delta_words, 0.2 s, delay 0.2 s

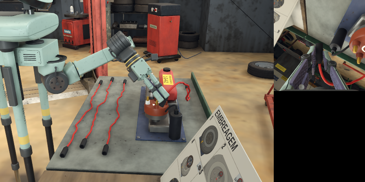R 91 375 873, 63 70 -32, -7 47 88, 17. Base. Camera 573, 0 38 93, 100 -1 0

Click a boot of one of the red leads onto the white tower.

R left 38 up 13 away 32 tipaway 5 cw 13 tipright 12 close 16 B500500500
